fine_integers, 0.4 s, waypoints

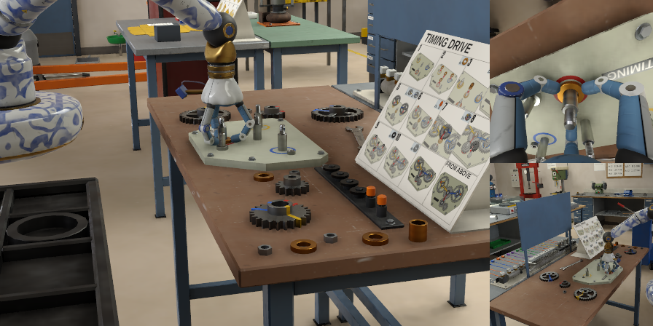R 528 -147 15, -1 0 -100, 79 61 -1, 34, tips 0 -26 132, 22 12 132, -21 12 132. Base. Camera 191 -1778 452, 22 93 -28, 97 -24 -3
52817,-14702,1480,-13775,-28186,75,3432,0,-2646,13211,2180,1245,13167,-2060,1215,13165,0,0,0

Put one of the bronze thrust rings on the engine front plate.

52837,-14726,1761,-13782,-28196,80,3784,0,-2771,13193,2335,1363,13185,-2278,1358,13184,1,1,0
